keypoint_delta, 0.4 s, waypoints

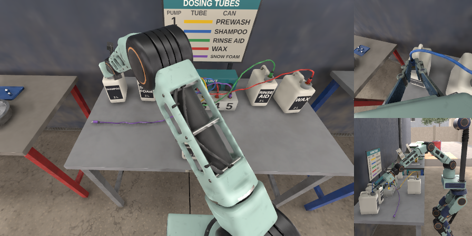R -337 464 721, -47 55 69, 82 -2 57, 14. Base. Camera 1450, 0 75 66, 100 0 0

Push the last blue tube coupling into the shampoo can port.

R500499500487501490513500509
